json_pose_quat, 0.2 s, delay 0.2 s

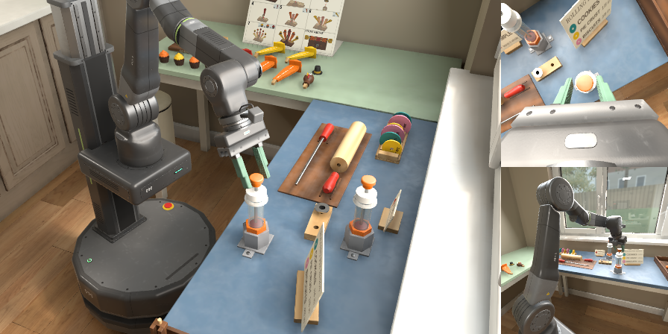R 656 -138 193, 46 -7 -88, -16 -99 -1, 45. Camera 1196 -822 852, -51 63 -58, 78 63 0
{"arm": {"position": [0.656, -0.138, 0.193], "rotation": [0.016, 0.967, -0.077, 0.242], "gripper": 0.045}}

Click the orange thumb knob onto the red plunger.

{"arm": {"position": [0.650, -0.138, 0.229], "gripper": 0.050}}
